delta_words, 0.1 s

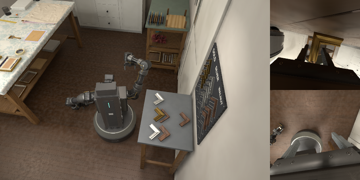R -76 1516 1517, 0 100 0, 100 0 7, 110. L -664 2142 1472, 84 26 49, -50 0 86, 44. Base. Camera 2198, -1 79 62, 100 1 0

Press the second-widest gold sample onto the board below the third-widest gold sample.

R right 0 L right 3 down 1 away 2 close 40 B500500500
